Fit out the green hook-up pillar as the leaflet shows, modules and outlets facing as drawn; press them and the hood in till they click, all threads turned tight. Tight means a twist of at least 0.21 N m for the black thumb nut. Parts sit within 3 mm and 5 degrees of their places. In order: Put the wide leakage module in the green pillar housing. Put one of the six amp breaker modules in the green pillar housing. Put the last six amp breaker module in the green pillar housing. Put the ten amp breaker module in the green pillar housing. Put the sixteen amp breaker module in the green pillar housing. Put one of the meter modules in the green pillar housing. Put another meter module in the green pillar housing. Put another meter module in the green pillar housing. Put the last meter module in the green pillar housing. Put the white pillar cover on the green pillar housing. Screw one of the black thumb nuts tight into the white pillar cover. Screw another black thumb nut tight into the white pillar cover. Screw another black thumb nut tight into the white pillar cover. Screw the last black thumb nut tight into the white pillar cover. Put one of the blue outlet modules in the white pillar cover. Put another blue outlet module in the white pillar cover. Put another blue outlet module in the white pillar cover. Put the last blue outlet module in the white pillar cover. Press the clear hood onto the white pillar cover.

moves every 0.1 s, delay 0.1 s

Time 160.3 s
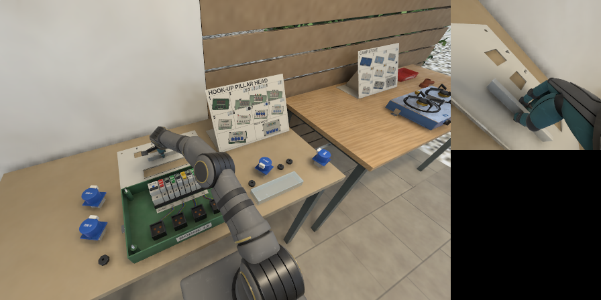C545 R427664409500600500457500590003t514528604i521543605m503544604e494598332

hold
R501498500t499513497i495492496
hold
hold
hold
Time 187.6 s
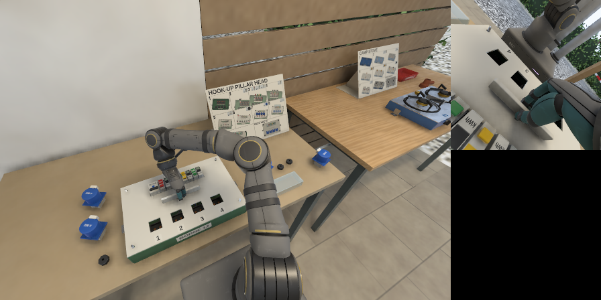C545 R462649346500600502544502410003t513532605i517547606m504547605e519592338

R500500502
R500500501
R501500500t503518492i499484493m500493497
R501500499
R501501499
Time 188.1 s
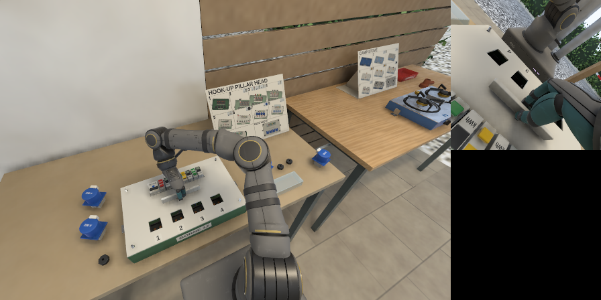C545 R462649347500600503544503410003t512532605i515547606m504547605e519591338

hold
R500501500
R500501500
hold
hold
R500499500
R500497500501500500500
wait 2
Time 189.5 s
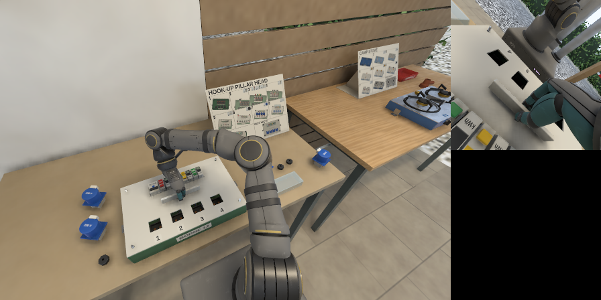C545 R462650346500600504544504410003t512531605i514546605m504546605e520591337

Ri501486494
Rt501520492i497490496
hold
hold
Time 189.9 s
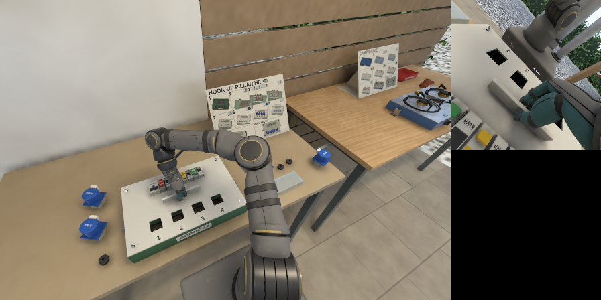C545 R462650346500600504544504410003t513530605i520546606m503546605e520591337

Ri497488495
Rt501516494i498491496m500496498
Rt500505499i500497499m500499500
R500500500t500499500i501501500m500501500
R500499500t500499500i501501500m500501500
R500498500t500498500i500502500m500502500
R501496500t500498500i500502500m500503500
R501492500t500495500i500507500m500506500
R501484500t500493499i500509499m500508500
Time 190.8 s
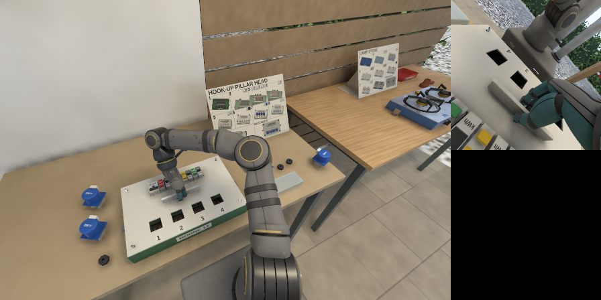C545 R462649346500600504544504410008t513528605i519548606m503549605e520591337

R500477500t500495499i499507499
R500480501i499504500
hold
hold
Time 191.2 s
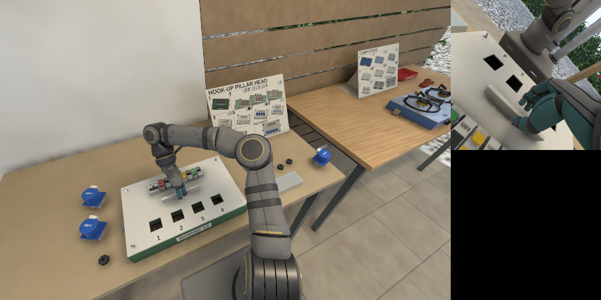C545 R462644346500600504544504410022t513522604i519556605m503556605e520588336

R500498500i499500500
hold
hold
R501507500498500500500t500504500i500494500m500495500
R502515500496500500500
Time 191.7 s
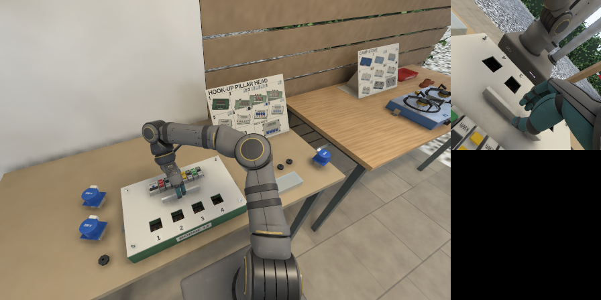C545 R462642346500600504544504410022t513522604i518557605m503557605e519588336

R502520500i500494500m500495500
R501519500t500503501i500494500m500495500
R501513500t500503501i500494500m500495500
Rt500504500i500494500m500495500
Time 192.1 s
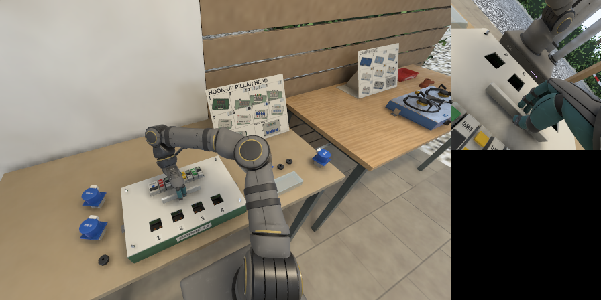C545 R462648346500600501544501410012t513526604i518550606m503551605e519591337

Rt500506500i500493500m500495500
Rt500501499m500495500
Rt500502499i500497499m500499500
Rt501510497i499493497m501498498
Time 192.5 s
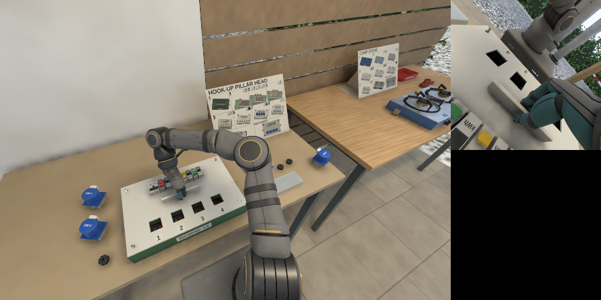C545 R462649346500600501544500410005t513528605i518545606m503546606e519591338

Rt502518494i499490495m501497497
Rt502522492i499488494m501495497
Ri499488494
Rm500496498
Rt502520492
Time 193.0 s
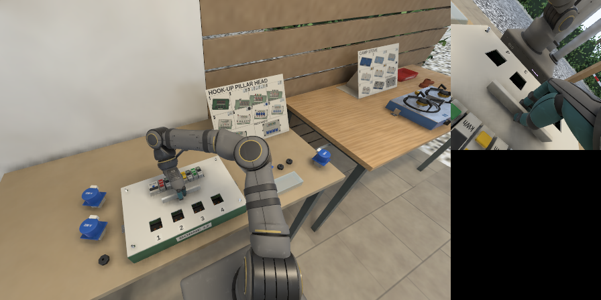C545 R462649346500600501544501410003t513529605i520543606m504545604e519591338

Ri496487494
hold
R500498499e502503501
R499496498501500501500
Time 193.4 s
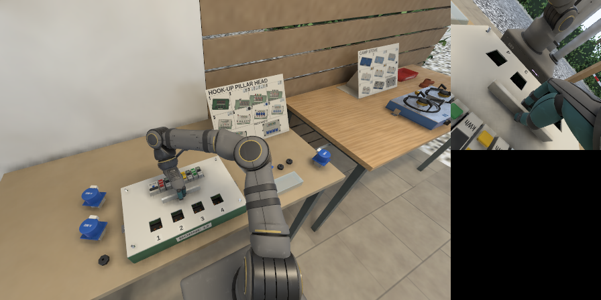C545 R462649346500600501544501410003t512530604i515545606m504545605e519591338

hold
R500497499
R500500499
R500501499
